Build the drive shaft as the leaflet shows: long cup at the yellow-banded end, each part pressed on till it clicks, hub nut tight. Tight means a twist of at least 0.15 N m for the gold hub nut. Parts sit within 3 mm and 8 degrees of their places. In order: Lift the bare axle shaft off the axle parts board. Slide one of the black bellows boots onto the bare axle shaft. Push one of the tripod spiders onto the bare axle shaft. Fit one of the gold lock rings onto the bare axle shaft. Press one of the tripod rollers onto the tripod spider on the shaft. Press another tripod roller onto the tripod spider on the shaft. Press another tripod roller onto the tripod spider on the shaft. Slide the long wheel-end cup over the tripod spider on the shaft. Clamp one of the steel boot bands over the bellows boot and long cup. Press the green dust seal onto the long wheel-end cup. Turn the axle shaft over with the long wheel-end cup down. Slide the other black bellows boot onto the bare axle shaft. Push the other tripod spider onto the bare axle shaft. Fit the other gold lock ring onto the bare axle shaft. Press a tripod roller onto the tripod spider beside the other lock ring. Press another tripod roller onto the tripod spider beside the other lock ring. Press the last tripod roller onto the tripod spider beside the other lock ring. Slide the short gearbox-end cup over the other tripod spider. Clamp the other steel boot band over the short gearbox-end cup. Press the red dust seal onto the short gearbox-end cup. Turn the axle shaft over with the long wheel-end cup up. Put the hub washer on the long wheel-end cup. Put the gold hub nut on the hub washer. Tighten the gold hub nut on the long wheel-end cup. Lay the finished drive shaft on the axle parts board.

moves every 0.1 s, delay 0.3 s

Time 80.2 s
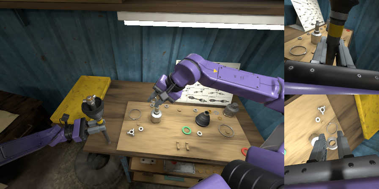C545 R509600340454587517418451530027e614567300 L457630331597499524524500403025e384578255 E477545

R437459476526470487500
R437461474526471487500
R437465473526474487500
R439470474525477489500
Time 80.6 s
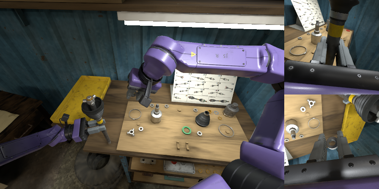C545 R489585333461588528408465481027e596546310 L457630331597499524524500403025e385578255 E477545

R449482478521483491500
R462496484515488494500
R479512492509493497500
R492522498 L501501501
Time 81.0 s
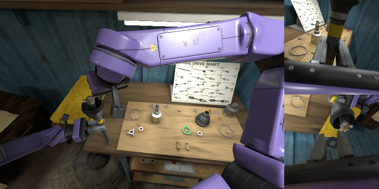C545 R467573324464583543416492446027e573527310 L457630331597499524524500403025e385578255 E477545

R499522501
R501516501
hold
hold
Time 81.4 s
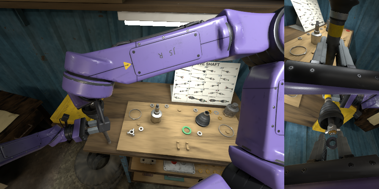C545 R460577320464580549421502439027e562523308 L457630331597499524524500403025e385578255 E477545

hold
hold
hold
hold
